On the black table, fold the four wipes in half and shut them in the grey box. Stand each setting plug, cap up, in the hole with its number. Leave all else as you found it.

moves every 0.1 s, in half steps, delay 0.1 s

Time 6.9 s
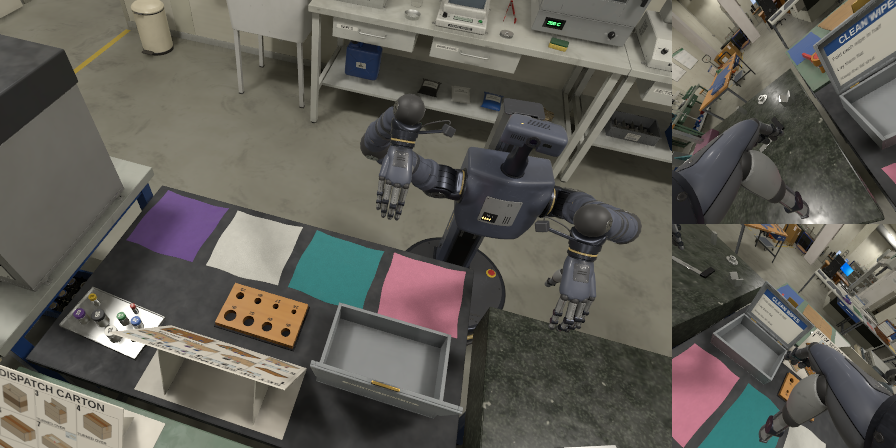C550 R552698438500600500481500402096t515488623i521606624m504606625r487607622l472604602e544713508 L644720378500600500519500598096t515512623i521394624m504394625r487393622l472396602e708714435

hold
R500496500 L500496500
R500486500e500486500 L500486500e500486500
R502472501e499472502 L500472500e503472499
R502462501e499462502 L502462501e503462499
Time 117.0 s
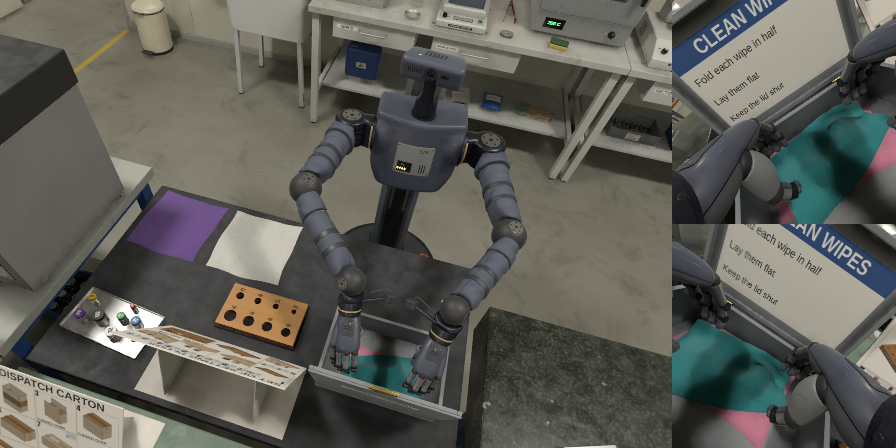C550 R530778367514599491479494402054t515512624i521582625m504581625r488582622l472584609e493722468 L568778356484599501536505593054t515488624i521419626m504419625r487418621l472416609e638732439

R499462513 L502462513
R502460517 L502462517
R501462522 L502460520
R499462522 L504462521
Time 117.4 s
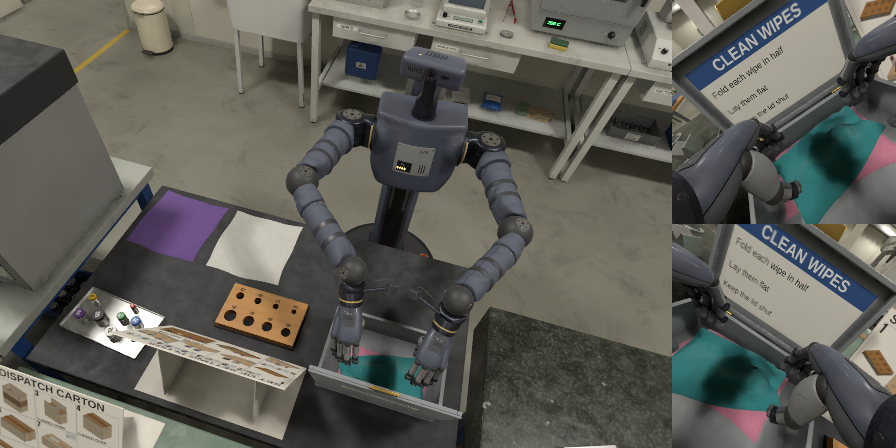C550 R530770370514599491479494402054t515512624i521582625m504581625r488582622l472584609e490717470 L568770359484599501536505593054t515488624i521419626m504419625r487418621l472416609e642728439

R500466523 L503466523
R500472521 L501472519
R500480516 L501480514
R499488509 L501490510
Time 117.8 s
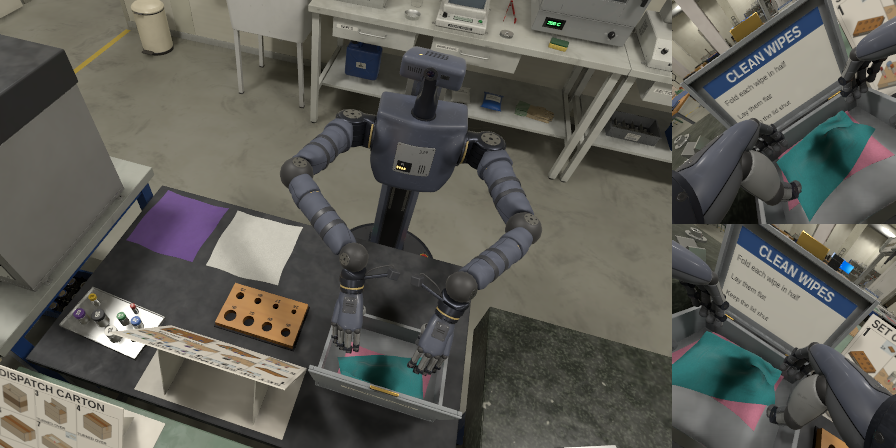C550 R530763375514599491479494402054t515512624i521582625m504581625r488582622l472584609e486713472 L569762363484599500536505593054t515488624i521419626m504419625r487418621l472416609e646725439

hold
hold
hold
B500500498
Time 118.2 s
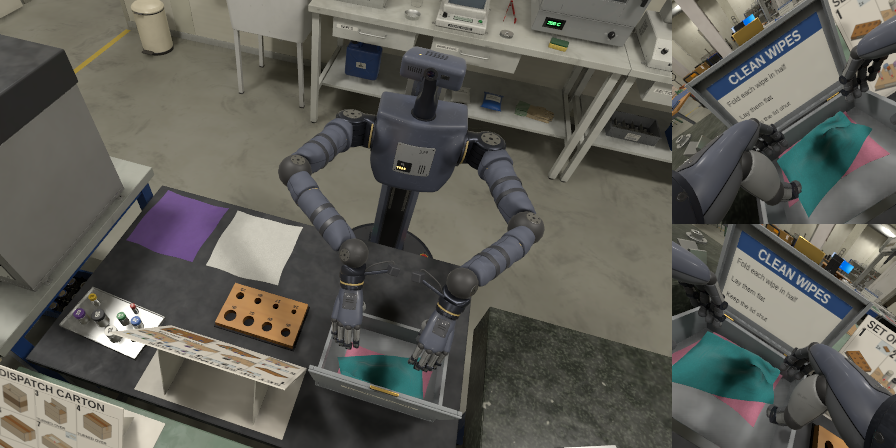C550 R530761376514599491479494402054t515512624i521582625m504581625r488582622l472584609e485712473 L569761365484599501536505593054t515488624i521419626m504419625r487418621l472416609e647724439

B500500491
B500500481
L497500501 B500500471
R495500501 L495500501 B500500462
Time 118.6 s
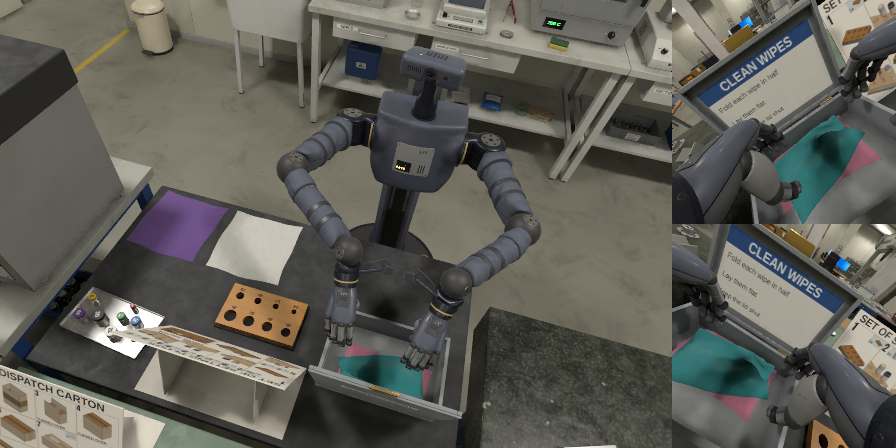C550 R524761378514599491476494403054t515512624i521582625m504581625r488582622l472584609e483712476 L562761365483599501539505592054t515488624i521419626m504419625r487418621l472416609e644724437

L495500501 B500500453
B500500445
R499500502 B500500439
B500500433
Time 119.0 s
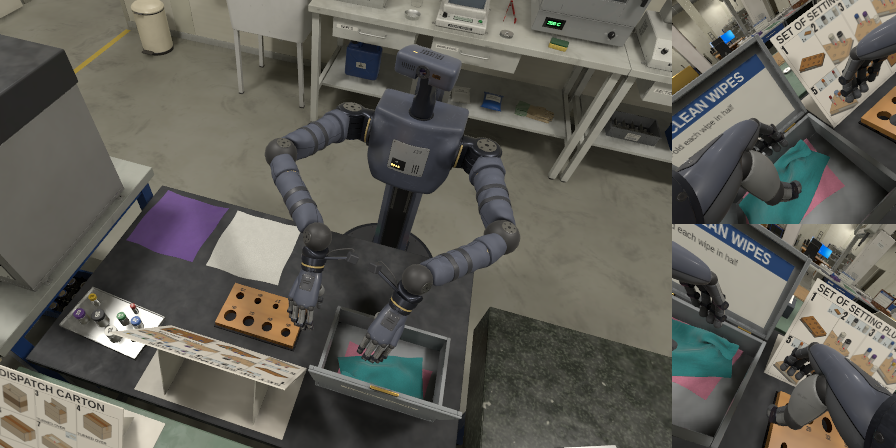C550 R498761390512599489461494408054t515512624i521582625m504581625r488582622l472584609e474712491 L534761371484599504553505585054t515488624i521419626m504419625r487418621l472416609e627724430

R498500503500502500500 L499498502 B500500428
L498498503500502500500 B500500424
R499498502 B500500422
L499500502 B500500421
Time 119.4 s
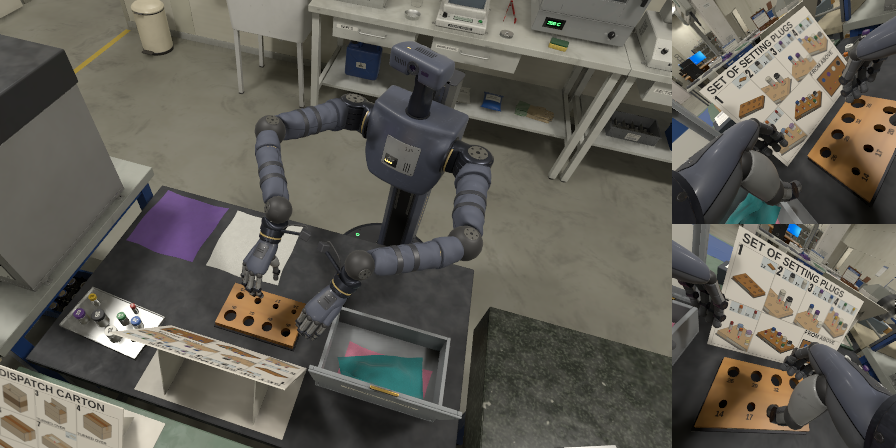C550 R465761413509599486441494419054t515512624i521582625m504581625r488582622l472584609e464712517 L495761388485599508571505570054t515488624i521419626m504419625r487418621l472416609e601724424

L500500500 B500500421
B500500421
B500500423
B500500427
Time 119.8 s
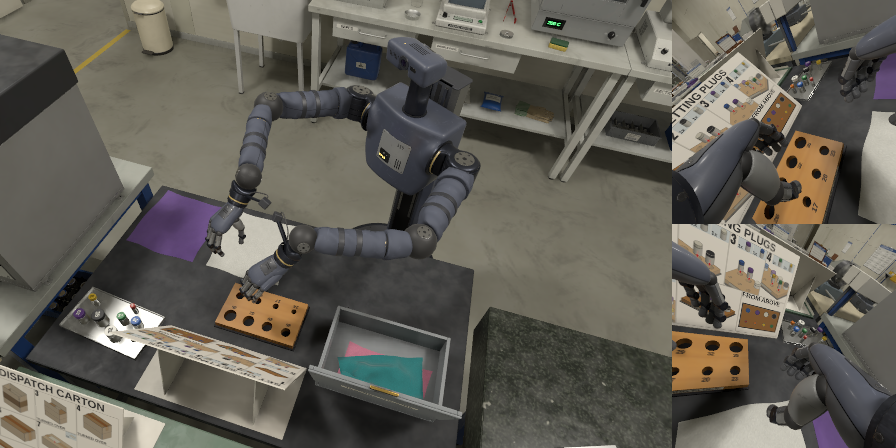C550 R435761447506599484423494436054t515512624i521582625m504581625r488582622l472584609e459712547 L459761414488599511586505551054t515488624i521419626m504419625r487418621l472416609e570724424

B500500433
B500500439
B500500445
R501500498 B500500452
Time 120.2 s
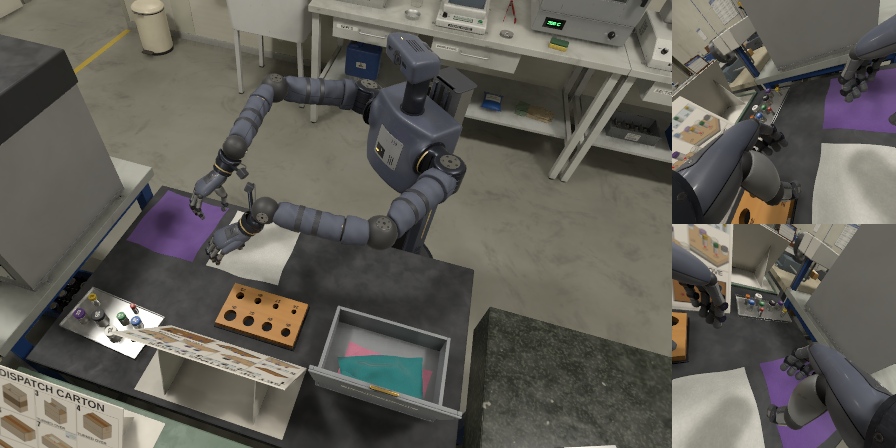C550 R418761479502599484412494453054t515512624i521582625m504581625r488582622l472584609e462712574 L434761442490599513594505533054t515488624i521419626m504419625r487418621l472416609e544724431

R501500498 L502500497 B500500461
R502500497 Le501492498 B500500470
Re500494496 B500500479
R502498497 L502498497 B500500489
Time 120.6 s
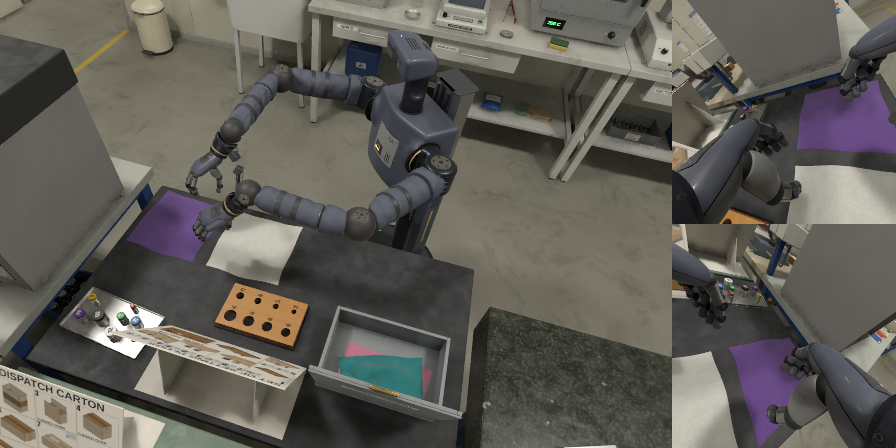C550 R411761498501599483407494463054t515512624i521582625m504581625r488582622l472584609e466712589 L424761460492599514597505522054t515488624i521419626m504419625r487418621l472416609e530724437

R502498497500498500500 L504498498500498500500
L502500497
hold
hold
